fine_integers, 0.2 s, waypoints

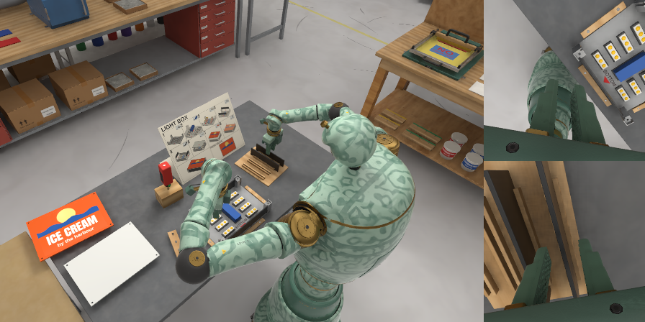R 549 -259 67, 0 1 -100, 9 -100 -1, 31. L 323 307 312, -1 1 -100, 64 -77 -1, 15. Base. Camera -185 758 1305, 46 -50 -73, -70 -71 5
54929,-25891,6695,-31314,-1414,50,3088,32303,30691,31210,-29446,-10708,117,1528,0,0,0

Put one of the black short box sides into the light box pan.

54910,-25851,4825,-31345,-1431,93,3088,32264,30719,31214,-29450,-10710,118,1528,-30,35,11
